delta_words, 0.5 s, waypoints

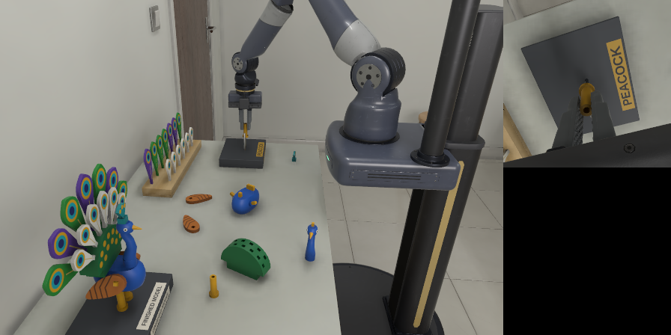R -20 518 1310, 0 100 0, 100 0 -9, 13. Base. Camera 1392, 0 46 89, 100 0 0

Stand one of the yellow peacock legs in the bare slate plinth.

R left 1 down 36 tipaway 0 close 3 B500500500
